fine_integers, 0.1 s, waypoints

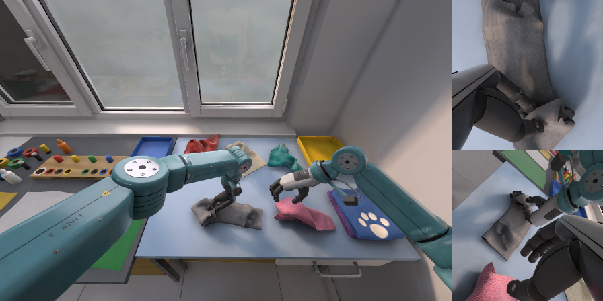R 464 -197 818, 0 0 -100, 21 98 0, 40, tips 15 19 124, 21 74 125, 4 75 126. L 472 52 740, -34 76 -56, -23 51 83, 4, tips 15 -33 125, 22 -51 126, 4 -52 125. Base. Head 0 43. Camera 178 0 1303, 73 0 -68, 0 -100 0
46411,-19725,81752,3273,31244,-10,3992,1495,1941,12436,2127,7394,12525,408,7472,12568,47186,5180,73982,5414,-25562,-13581,378,1528,-3270,12533,2168,-5100,12576,444,-5196,12548,0,0,0,12,7488

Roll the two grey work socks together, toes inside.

46416,-19666,81738,3269,31241,-4,3980,1485,1968,12434,2112,7426,12492,380,7385,12507,47407,4603,74526,5417,-25555,-13582,1803,1530,-2907,12403,2148,-6450,12601,435,-6429,12534,-20,6,1,-86,7497
